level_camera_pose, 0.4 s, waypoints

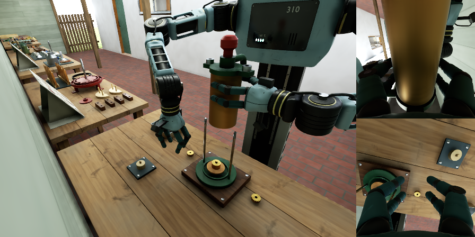R -33 421 530, 2 100 0, -82 2 57, 42, tips 19 -29 131, 19 30 131, -19 29 131, -19 -29 131. L 127 195 494, -66 0 75, -75 0 -66, 76, tips 19 46 131, 19 -46 131, -19 -46 131, -19 46 131. Base. Camera 566, -2 51 86, 100 4 0
R492605382502600500418502557042t500500500i500500500m500500500r500500500 L532549373434500575425500434076t500500500i500500500m500500500r500500500 B500500500

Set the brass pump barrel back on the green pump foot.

R497613395504600498478502598042 L530572375434500575425500434061t499462492i500557481m500557481r500443481
